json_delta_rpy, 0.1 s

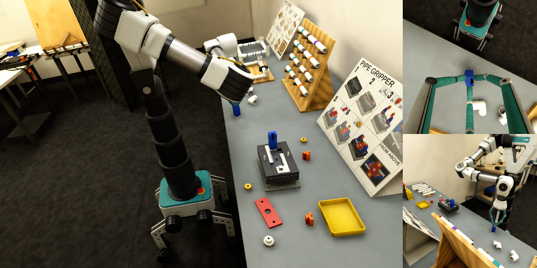R 354 80 68, 0 0 -100, 11 99 0, 20, tips 0 -17 199, 14 8 199, -14 7 199. Base. Camera 251 -1018 740, -7 80 -59, 98 -6 -19

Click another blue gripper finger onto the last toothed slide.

{"arm": {"position": {"x": 0.1, "y": -0.5, "z": 12.6}, "grip": 0.03}}
